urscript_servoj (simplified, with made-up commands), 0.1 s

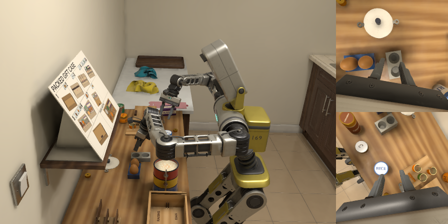R joints 74 86 -61 131 -82 76 -28, 363 -268 148, 29 30 -91, 93 -31 19, 42. L joints 88 13 -87 91 -110 82 63, 491 -30 87, 33 -10 -94, -28 -96 0, 40. Torso joints 348. Base. Camera 336 1408 981, 1 -90 -43, -100 -2 3
right: servoj([1.2994, 1.4985, -1.0672, 2.2818, -1.4258, 1.3253, -0.4934])
right: rq_move(158)
left: servoj([1.5369, 0.2247, -1.5267, 1.5915, -1.9130, 1.4398, 1.0974])
left: rq_move(163)
set_torso([0.348])
set_base([0.000, 0.000, 0.0000])

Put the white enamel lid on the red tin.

right: servoj([1.2523, 1.6392, -1.0796, 2.1943, -1.3447, 1.2746, -0.7983])
left: servoj([1.5257, 0.2197, -1.5244, 1.4442, -1.9134, 1.3795, 0.9512])
set_base([0.000, 0.000, 0.0001])
